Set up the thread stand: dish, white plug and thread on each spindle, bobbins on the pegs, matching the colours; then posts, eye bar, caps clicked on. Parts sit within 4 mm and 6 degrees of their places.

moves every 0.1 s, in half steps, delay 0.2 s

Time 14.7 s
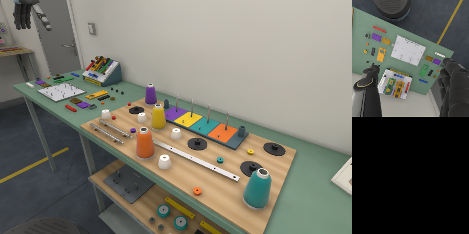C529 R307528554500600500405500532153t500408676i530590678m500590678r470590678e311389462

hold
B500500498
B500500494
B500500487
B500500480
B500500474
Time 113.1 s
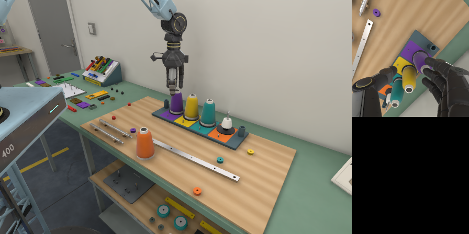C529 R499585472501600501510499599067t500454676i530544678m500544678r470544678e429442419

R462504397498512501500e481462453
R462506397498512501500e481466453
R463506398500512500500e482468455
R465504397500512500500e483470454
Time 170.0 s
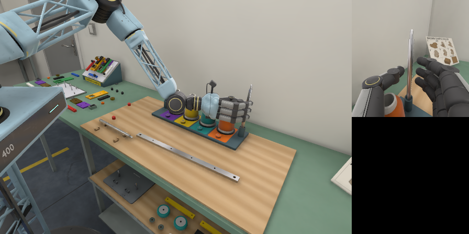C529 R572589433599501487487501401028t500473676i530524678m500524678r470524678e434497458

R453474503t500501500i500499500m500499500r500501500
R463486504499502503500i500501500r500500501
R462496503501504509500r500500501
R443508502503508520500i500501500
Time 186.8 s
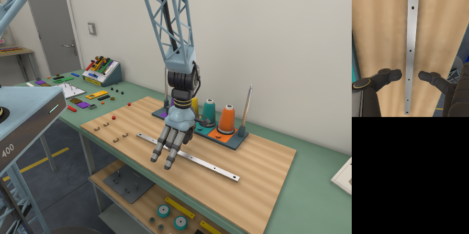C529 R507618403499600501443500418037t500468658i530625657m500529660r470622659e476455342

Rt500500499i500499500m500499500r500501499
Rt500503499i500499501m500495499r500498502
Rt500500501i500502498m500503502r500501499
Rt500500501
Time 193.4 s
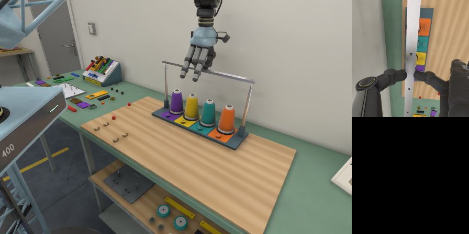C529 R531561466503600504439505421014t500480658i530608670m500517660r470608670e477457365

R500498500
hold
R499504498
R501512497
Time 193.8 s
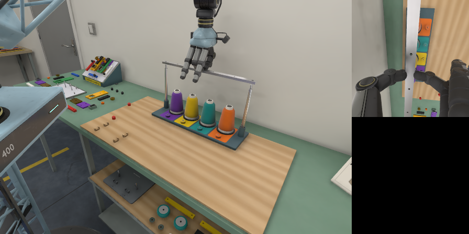C529 R531561466504600505439506421014t500480658i530608670m500517660r470608670e477457365

R501518497
R500516500
R500516500
R499516498
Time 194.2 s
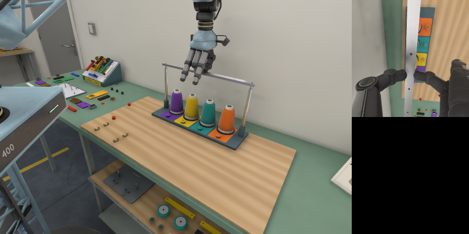C529 R532564466504600505439506421014t500480658i530608670m500517660r470608670e478458365

R499512498
hold
hold
hold
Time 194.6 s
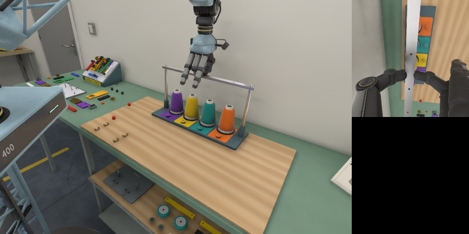C529 R532567466504600505439506421014t500480658i530608670m500517660r470608670e479459365

Rt500509495m500486492
Rt500503499m500495498
R500500500t500499500m500500501
Rm500501500
Rt500499500
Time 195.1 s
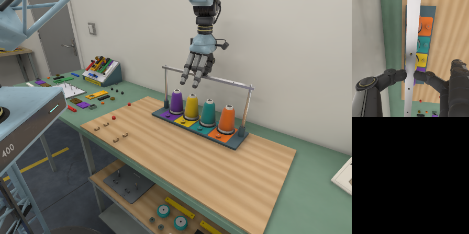C529 R532567466504600505439506421015t500480658i530608670m500517660r470608670e479459365

Rt500499500m500502500
R499500498t500496500m500504500
Rt500492500i500505496m500508500r500505496
Ri500511492r500510492
Rt500496500m500504500r500510492
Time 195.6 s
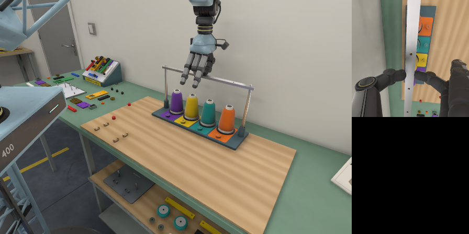C529 R531567466504600505439506421019t500478658i530608670m500520660r470608670e479459365

Rt500499500i500508494
Ri500505496
Ri500505496
Ri500505496r500513489
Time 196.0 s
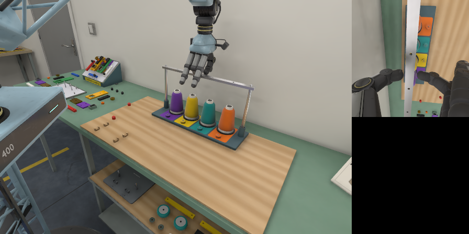C529 R531567466504600505439506421031t500472658i530617664m500526660r470613667e479459365

Ri500505495
Ri500504496r500510491
Rr500504496
R498496501498502501500t500502500m500499500r500502498
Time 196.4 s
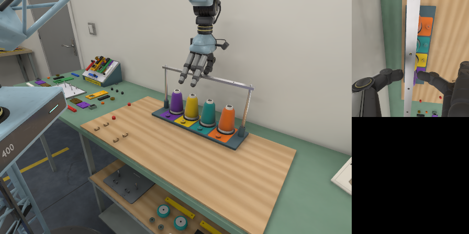C529 R531567466504600505439506421031t500472658i530622660m500526660r470621660e479459365

R490474504498506501500t500502499i500499501m500497499r500502498
R477452512500514500500t500501500i500501500m500499500r500503497
R446448524500530500500r500504496
R417462537498546501500
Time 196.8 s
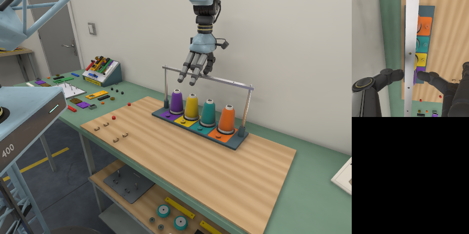C529 R531566466503600504437505422029t500473658i530624657m500525660r470622660e478459366

R402484547498556501500r500503497
R397498550499558503500
R399510546499558503500e458474547
R400516548499558503500r500503497
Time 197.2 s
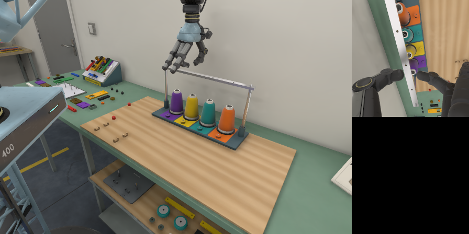C529 R516558473504600503418505443028t500473658i530624658m500524660r470621660e469449372

R398520549499558503500
R399520546499558503500r500503497
R399520546501558502500r500503497
R401520545501558502500r500503497
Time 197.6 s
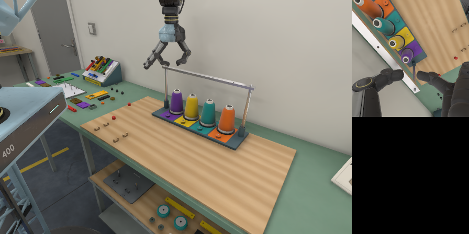C529 R496561483504600501402504482028t500473658i530624658m500524660r470619662e460444382

R399520546502558503500r500503497
R399522546502556503500r500503497
R400522548501556502500
R401526545501556502500r500505496
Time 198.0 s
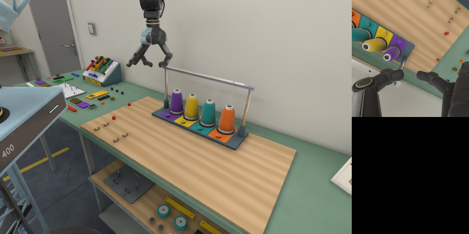C529 R475565493502600500403502524028t500473658i530624658m500524660r470617664e450440393

R404536543501556502500
R409546540501552502500r500506495
R418562539501548502500r500505496
R427576534501542502500r500504496
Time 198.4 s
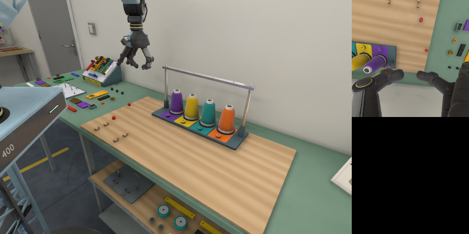C529 R455571502502600500420501560028t500473658i530624658m500524660r470619662e441440405

R441588527503532501500r500503497
R456596520503524501500
R471606513503516501500
R484610508503510501500
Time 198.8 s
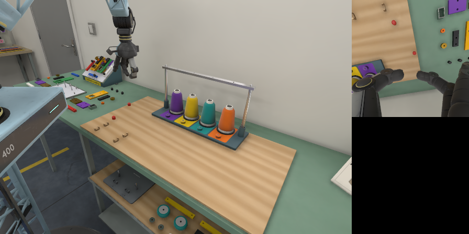C529 R439586509501600500442501582028t500473658i530624658m500524660r470623658e435445419

R494608501
R499598498
R501578497
R501554497
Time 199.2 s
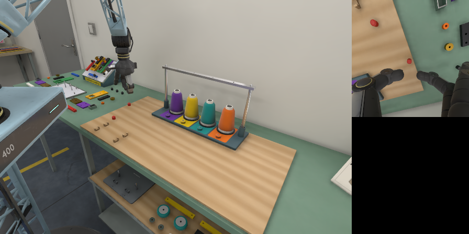C529 R435608512500600500450500586028t500473658i530624658m500524660r470624657e436456431

R499526498
hold
hold
hold
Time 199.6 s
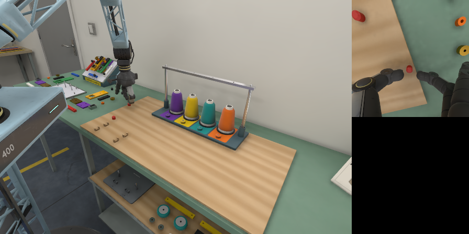C529 R435621511500600501449500586028t500473658i530624658m500524660r470624657e437463436

hold
R503514501498500501500
R503528501
R503534501
R500526500
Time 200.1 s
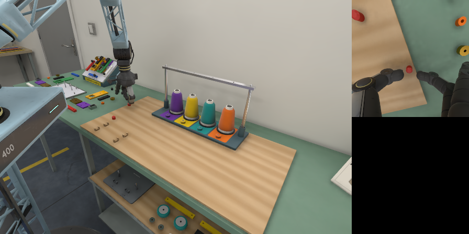C529 R435621512500600501449499586028t500473658i530624658m500524660r470624657e437463437

R502512499
R502504499
hold
Rt500503500i500501499m500497500
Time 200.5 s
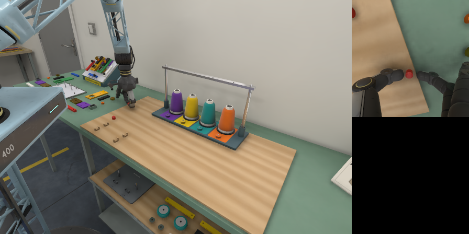C529 R435627512500600500449500586028t500473658i530624658m500524660r470624657e438467439

Rt500505500m500495500
Rm500499500
Rt500504500
Rt500503500
Rt500503500
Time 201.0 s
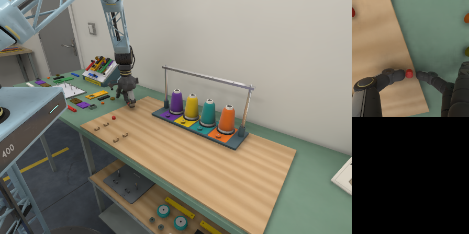C529 R436627512500600500449500586023t500477658i530623659m500523661r470624657e438467439

Rt500503500
Rt500503500
Rt500503500
Rt500503500
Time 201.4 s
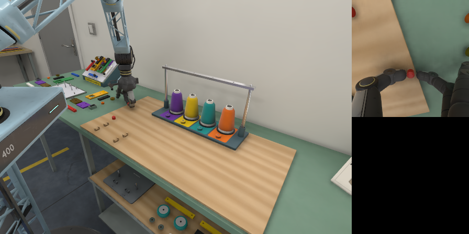C529 R436627512500600500449500586022t500479658i530623659m500524661r470624657e438467439

Rt500503500
hold
Rt500503500
hold
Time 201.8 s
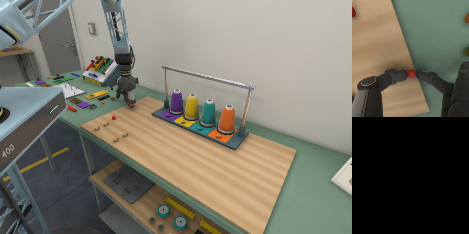C529 R436627512500600500449500586019t500482658i530623659m500524661r470624657e438467439

hold
Rt500502500
Rt500503500
hold
Rt500499499m500496498
Rt500503497i500499501m500489495r500495505
Rt500507494i500495504m500482491r500493506
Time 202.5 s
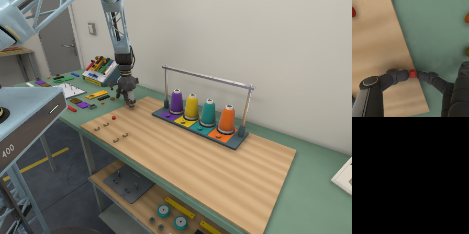C529 R436627512500600500449500586016t500485658i530623659m500524661r470624657e438467439

Rt500509494i500491507m500481490r500493506
Rt500508496i500492507r500492506
Ri500492506r500492506
Ri500492505r500492506
